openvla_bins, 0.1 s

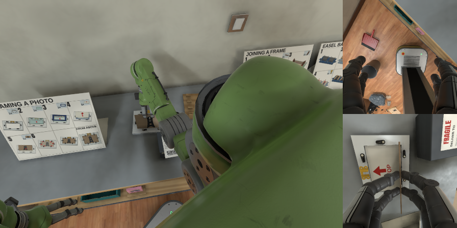R -114 2 847, 3 74 68, 7 67 -74, 0, tips 18 -6 147, 18 8 147, -18 8 146, -18 -6 146. L -352 340 492, 0 58 82, 67 -61 43, 126, tips 18 74 147, 18 -74 147, -18 -74 147, -18 74 147. Base. Head -48 55. Camera 804, 0 -58 -82

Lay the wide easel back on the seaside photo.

128 128 130 130 126 128 0 128 125 130 128 133 130 128 132 130 128 124 130 128 128 128 128 128 128 255 128 128 128 128 128 128 128 128 128 128 128 128 128 128 128 128 128
